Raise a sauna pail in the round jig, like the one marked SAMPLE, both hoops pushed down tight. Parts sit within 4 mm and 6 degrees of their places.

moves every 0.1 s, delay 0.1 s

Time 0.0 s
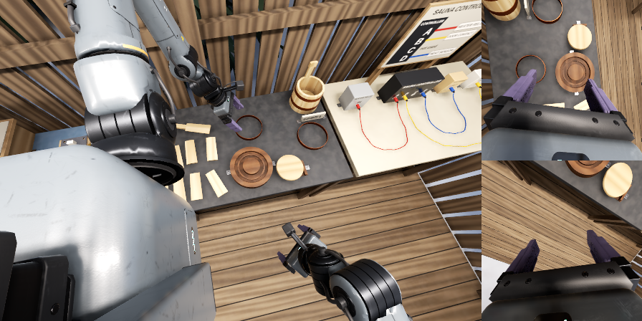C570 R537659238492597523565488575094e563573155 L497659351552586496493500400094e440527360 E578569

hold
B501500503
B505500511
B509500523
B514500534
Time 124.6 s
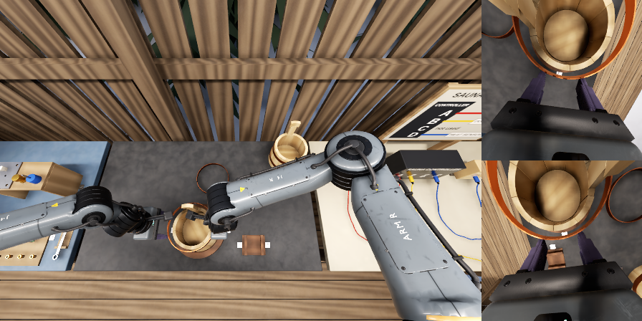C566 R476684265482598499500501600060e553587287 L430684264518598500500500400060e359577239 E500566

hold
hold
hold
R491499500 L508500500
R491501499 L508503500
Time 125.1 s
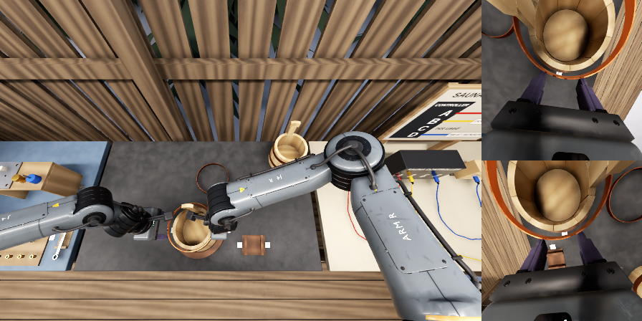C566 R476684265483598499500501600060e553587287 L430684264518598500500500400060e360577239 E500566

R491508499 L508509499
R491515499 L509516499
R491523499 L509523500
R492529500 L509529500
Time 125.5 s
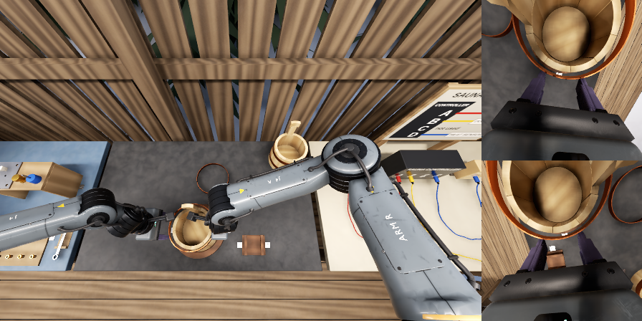C566 R476689264482598499500501600060e553590286 L430689264518598500500500400060e360579240 E500566

R491532499 L509533499
R491532499 L508533499e511516513
R491529499 L508530500
R492524500 L509525501
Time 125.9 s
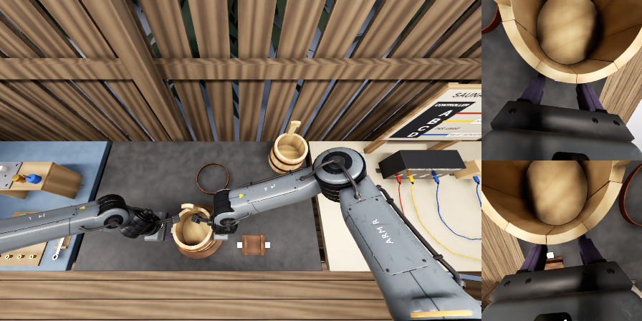C566 R476704264482598499500501600060e551599283 L430703264518598500500500400060e364585245 E500566

R492518500 L509518500
R492512499 L509512500
R491507499 L508508500
R491504500 L508504500
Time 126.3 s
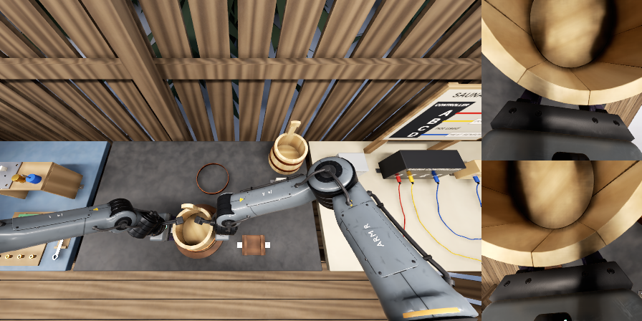C566 R476713264482598499500501600060e550604281 L430713264518598500500500400060e367590247 E500566

R492503500 L508503500
R493503500 L507503500
R495502500 L505502500
R498501499 L502501500
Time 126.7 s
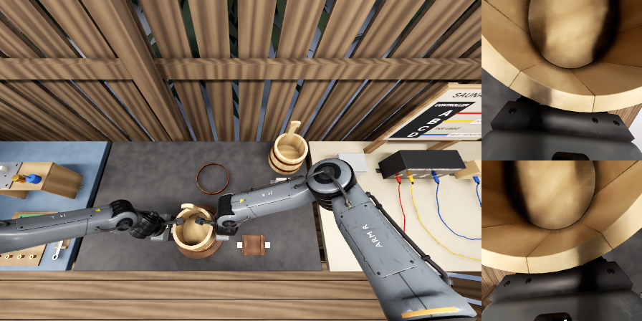C566 R476714264481598499500501600060e550605280 L430714264519598500500500400061e367591247 E500566

R502501499 L498501500
R505501500 L495500500
R506501500 L494500499
R505499500 L496499500
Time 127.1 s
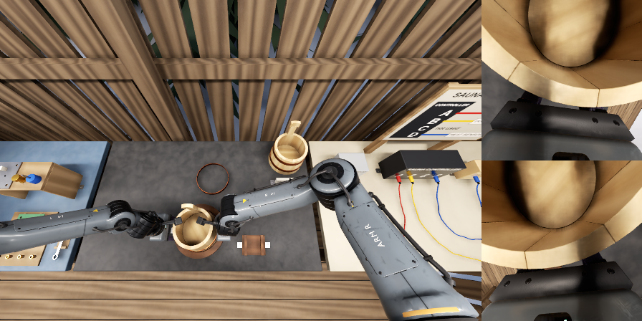C566 R477714264480598499500501600059e552605281 L429714264520598500500500400060e367591246 E500566

R505497500 L495496501
R506494502 L492492502
R507491507 L485490509500501500500
R509490513500501500500 L479490519500503500500
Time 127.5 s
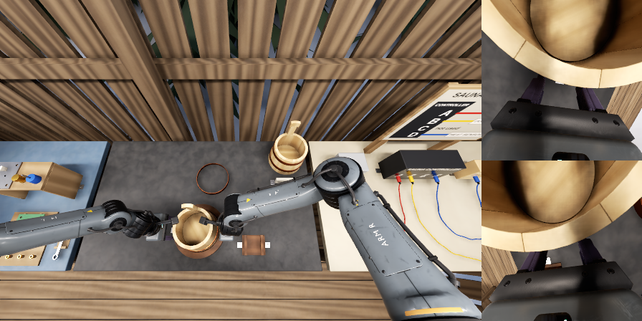C566 R480713264479598499500501600059e554604281 L426713264521598500500500400060e365589244 E500566

R509492524500502500500 L478495531500505500500
R509495533500503500500 L482501541500505500500
R508500543500504500500 L494504548500505500500e518501529
R506504548500504500500e499492503 L506504553500505500500
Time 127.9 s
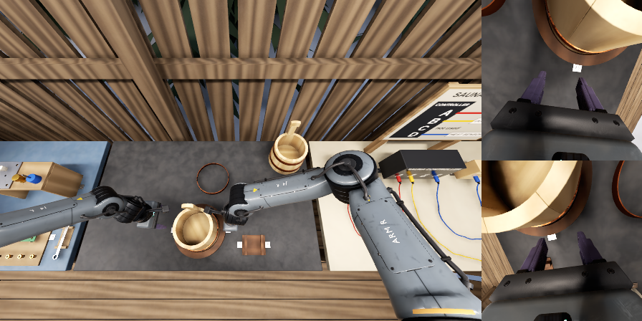C566 R484710274479598500503500600059e559599283 L418711277521598499494500400060e365586246 E500566

R505505551500505500500e495495502 L517504555500504500500
R504504551500505500500 L524503554500503501500
R504505549500504500500 L528503554500502501500
R504505549501504500500 L527503554500502500500
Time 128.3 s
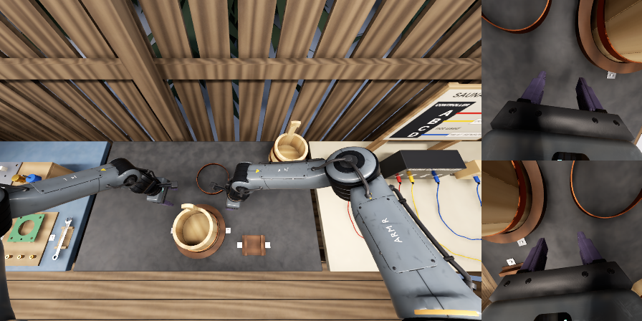C566 R486712297480598501510501599059e558597284 L424712301521598497487500401060e379589262 E500566

R504505543501504500500 L525503550500503500500
R503504535500503500500 L522503543
R502502524500502500500 L515502530500501500500
R501501514501502500500 L508501518501501500500
